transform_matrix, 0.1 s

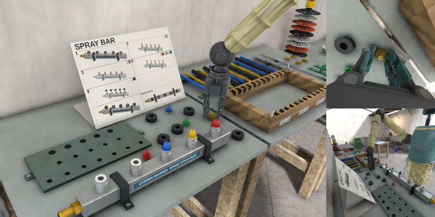R 705 -349 30, -1 0 -100, -94 -34 1, 34. Base. Camera 273 530 613, 52 -68 -52, -77 -63 6
matrix: 0.336 -0.942 -0.008 0.705 -0.942 -0.336 -0.003 -0.349 0.000 0.008 -1.000 0.030; gripper: 0.034
base: 0.000 0.000 0.000

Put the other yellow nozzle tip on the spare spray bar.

gripper: 0.008
